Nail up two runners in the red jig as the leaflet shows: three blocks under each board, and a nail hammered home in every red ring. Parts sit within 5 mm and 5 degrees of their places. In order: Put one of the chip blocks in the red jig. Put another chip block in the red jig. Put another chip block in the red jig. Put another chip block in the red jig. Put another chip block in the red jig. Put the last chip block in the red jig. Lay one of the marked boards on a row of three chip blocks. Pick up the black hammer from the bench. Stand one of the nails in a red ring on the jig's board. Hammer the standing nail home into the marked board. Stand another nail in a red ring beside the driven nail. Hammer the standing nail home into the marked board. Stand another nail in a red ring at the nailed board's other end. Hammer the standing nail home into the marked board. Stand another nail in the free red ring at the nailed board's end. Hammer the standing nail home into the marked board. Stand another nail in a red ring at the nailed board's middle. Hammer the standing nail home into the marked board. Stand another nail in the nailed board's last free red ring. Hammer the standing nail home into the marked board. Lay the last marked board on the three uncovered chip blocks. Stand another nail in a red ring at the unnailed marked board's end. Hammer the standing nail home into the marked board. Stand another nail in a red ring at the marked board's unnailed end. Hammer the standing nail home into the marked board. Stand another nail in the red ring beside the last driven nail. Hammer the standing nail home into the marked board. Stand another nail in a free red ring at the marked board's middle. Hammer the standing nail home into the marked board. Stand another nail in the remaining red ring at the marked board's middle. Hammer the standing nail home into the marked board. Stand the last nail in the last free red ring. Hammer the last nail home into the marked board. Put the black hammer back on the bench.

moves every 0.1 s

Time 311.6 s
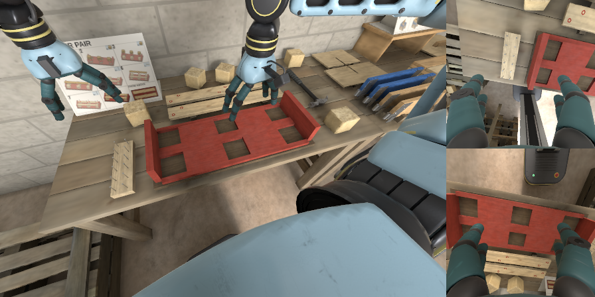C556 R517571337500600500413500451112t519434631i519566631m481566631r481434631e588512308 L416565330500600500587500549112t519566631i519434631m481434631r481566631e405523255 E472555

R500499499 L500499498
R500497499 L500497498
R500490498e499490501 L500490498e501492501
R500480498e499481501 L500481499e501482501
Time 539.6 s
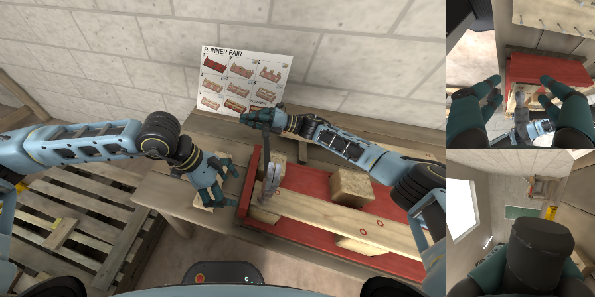C551 R519593364402493519497599517000t519522627i519532641m481510640r481489640e602575285 L503596297557582494512499599059t519538631i519462631m481462631r481538631e397555286 E500550

R508402499468498506500
R508406497472499506500i500448486r500502500
R498508497505501498500i500448487e497504501
R491590497527503493500i500460492e477542504
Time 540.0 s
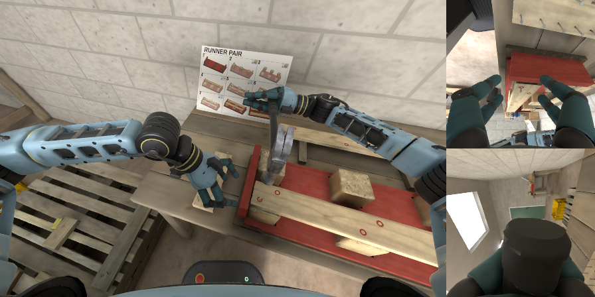C551 R521574364402493520493600498000t519522628i519531641m481513640r481489640e607566285 L503596297557582494512499599059t519538631i519462631m481462631r481538631e397556287 E500550

R492588500526502494500i500461493r500499500
R500503500500501500500i500455490r500501500
R508402499468498506500i500451489r500501500
R508406497472498506500i500449487
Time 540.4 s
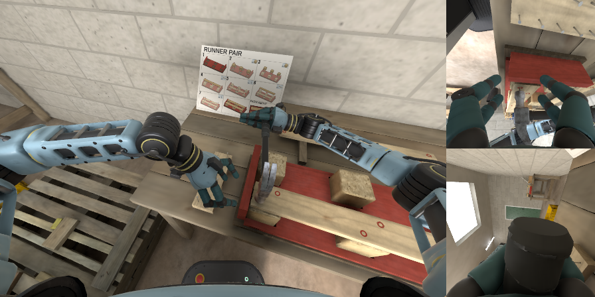C551 R520584364402494519495600505000t519522627i519532641m481512640r481489640e605570284 L503596297557582494512499599059t519538631i519462631m481462631r481538631e396555285 E500550

R498507497505501499500i500447486m500497499e496504503
R491589497527503493500i500461493r500499500
R491588500526503493500i500459492r500503499
R499503500500501499500t500532466i500456491r500501500
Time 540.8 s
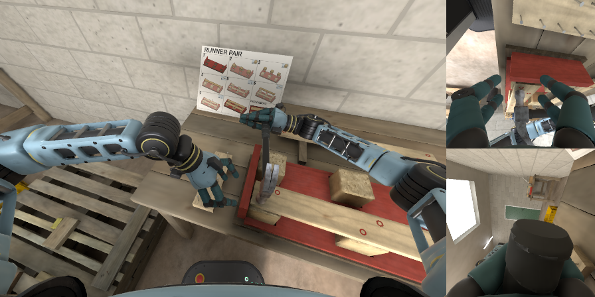C551 R519594364402493520497599516000t519523627i519533641m481510639r481489640e601575285 L503596297557582494512499599059t519538631i519462631m481462631r481538631e397556286 E500550

R508402499469498506500i500453489m500501500r500502499
R508406497473498506500i500450488r500501500e521455498
R499508497506501499500i500448486m500498500e496504503
R491590497527503493500i500457491m500491499e477542505
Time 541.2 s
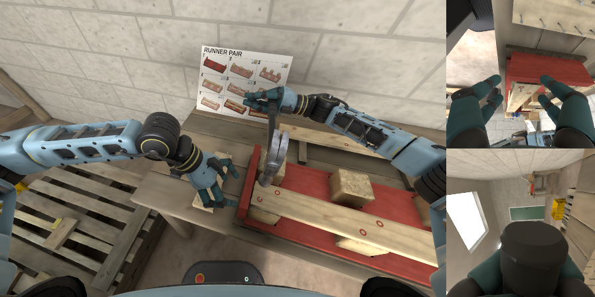C551 R521574364402494520493600498000t519522628i519531641m481513640r481489640e607566285 L503596297557582494512499599059t519538631i519462631m481462631r481538631e397556287 E500550

R492588500526502494500m500497500
R500502500500500500500i500452488
R508402499469498506500t500531466i500451489m500501500r500502499
R508406497i500446485r500503499
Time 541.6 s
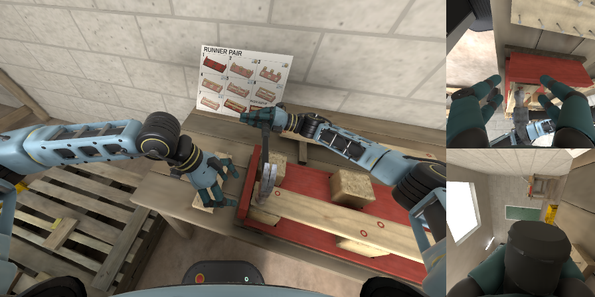C551 R520584364402494519495600505000t519523627i519532641m481512640r481489640e604570284 L503596297557582494512499599059t519538631i519462631m481462631r481538631e397555285 E500550

R498508497505501499500i500447486m500501500e496505502
R491589497527503493500t500532465i500462493m500494499e477542504
R491588500527502493500i500462494m500496499
R499528499504501496500i500457491
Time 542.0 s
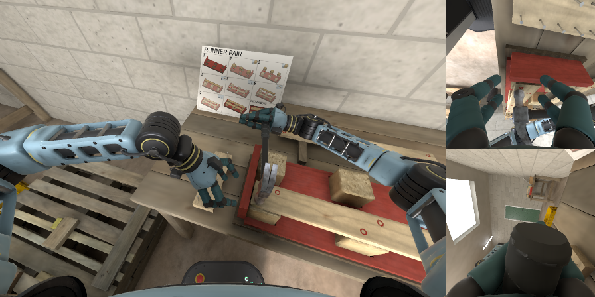C551 R519594364402493520497598517000t519523627i519534641m481512640r481489639e601575285 L503596297557582494512499599059t519538631i519462631m481462631r481538631e397556286 E500550

R507473497478500498500i500452490r500502500
R510455496471500499500i500450488r500502500
R507466497478500499500i500448487
Ri500449488
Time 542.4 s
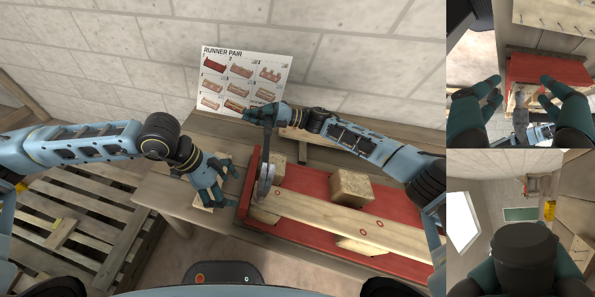C551 R522585364402500520499600494000t519523627i519532641m481515640r481489640e606568284 L503596297557582494512499599059t519538631i519462631m481462631r481538631e397556286 E500550

Ri500444484m500493499
R500498499m500492499
Ri500443483
R502472503492499504500i500438479
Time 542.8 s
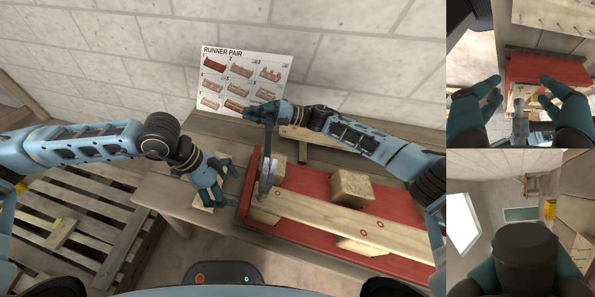C551 R522584364402500520499600493000t519522627i519532641m481516641r481489640e607567284 L503596297557582494512499599059t519538631i519462631m481462631r481538631e397555286 E500550

R506428511485499510500i500437478m500492499e499475509
R502449507496499510500i500440480m500491498e498487506
R490539489522501500500i500438477m500489498e492527498
R483601476535503494500m500489498e486553493
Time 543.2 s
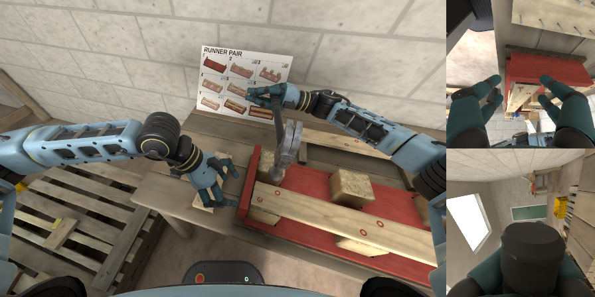C551 R523573366402492519491599496000t519522628i519531641m481510640r481489640e606566285 L503596297557582494512499599059t519538631i519462631m481462631r481538631e397555286 E500550

R487588480528503494500i500440480m500493499
R499501498500501500500i500438477
R513405518467498506500i500440480m500501500
R512409516470498506500i500438477
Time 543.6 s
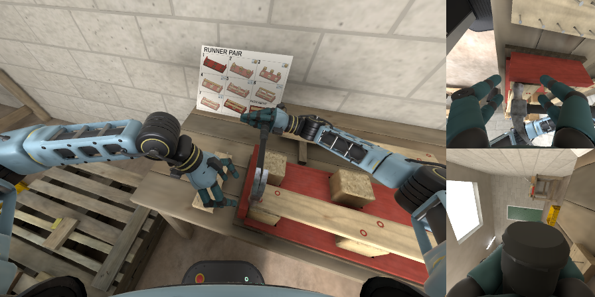C551 R521583364402491520492599507000t519521628i519530641m481510640r481489640e605571284 L503596297557582494512499599059t519538631i519462631m481462631r481538631e397555286 E500550

R498507495503500499500i500449486m500501500e498503501
R487587479526502492500i500469495m500499500e489538494
R488585481525503493500i500463493m500501500
R499502499500501499500i500459492r500501500
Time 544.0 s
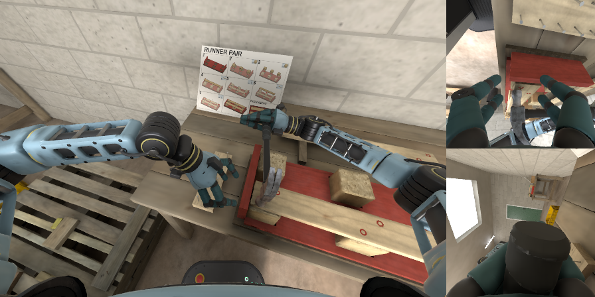C551 R520592361402491519495598517000t519524626i519534641m481512640r481489640e603575283 L503596297557582494512499599059t519538631i519462631m481462631r481538631e396555286 E500550

R512405518468498506500i500457493m500499500
R513409517471498506500i500452490m500499500
R499508498504500499500e497503502
R487587480526502493500i500463495m500493499e488540495
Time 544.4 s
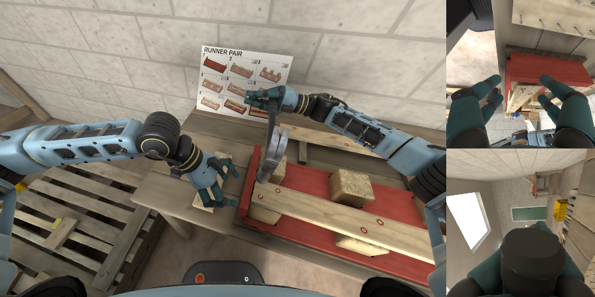C551 R523571366402491520490599495000t519523627i519533641m481516641r481489640e606567285 L503596297557582494512499599059t519538631i519462631m481462631r481538631e397556286 E500550

R488584481525502493500t500531466i500461494m500496499r500502499
R500500498500500500500i500458492m500499500r500501500
R513404518468497506500i500455491m500499500
R512409517471497506500t500530467i500452490m500499500
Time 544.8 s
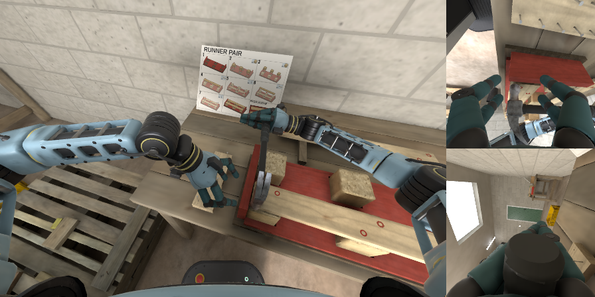C551 R521583364402491520493600506000t519524627i519534641m481515641r481490640e605571284 L503596297557582494512499599059t519538631i519462631m481462631r481538631e397555286 E500550

R498506496503500499500i500453490e498502501
R487586479525502493500i500466496m500490498r500499500e488539494
R488584481526503494500i500461494r500498500e488539494
R500501499500501500500i500461494m500499500r500499500
